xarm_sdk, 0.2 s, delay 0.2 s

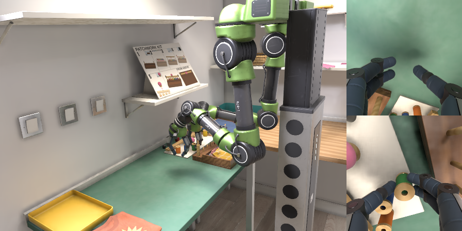R 474 -86 45, 0 0 -100, -97 25 0, 19, tips 0 -21 145, 12 13 146, -12 18 146. L 399 174 113, 1 0 -100, 94 35 1, 27, tips 0 23 146, 12 -21 147, -12 -22 147. Base. Camera -361 1193 670, 58 -76 -28, -80 -59 -6
right.set_servo_cartesian([474.3, -86.0, 45.3, 179.9, -0.1, -104.2])
right.set_gripper_position(130)
right.move_thumb(0.0, -20.7, 144.7)
right.move_index(11.5, 12.8, 146.1)
right.move_middle(-11.5, 18.5, 146.3)
left.set_servo_cartesian([398.5, 173.8, 113.0, 179.6, 0.1, 110.6])
left.set_gripper_position(184)
left.move_thumb(0.0, 22.9, 145.5)
left.move_index(11.5, -21.3, 146.6)
left.move_middle(-11.5, -21.6, 146.7)
base.move(0.0, 0.0, 0.0)

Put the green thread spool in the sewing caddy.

right.set_servo_cartesian([471.1, -88.5, 79.3, 179.9, -0.1, -104.2])
right.set_gripper_position(30)
right.move_thumb(0.0, -13.6, 142.7)
right.move_index(11.5, 6.6, 144.2)
right.move_middle(-11.5, 12.0, 144.2)
left.set_servo_cartesian([398.6, 173.8, 113.0, 179.5, 0.1, 110.6])
left.set_gripper_position(181)
left.move_thumb(0.0, 22.6, 145.5)
left.move_index(11.5, -21.0, 146.6)
left.move_middle(-11.5, -22.0, 146.8)
base.move(0.2, 0.1, 0.0)
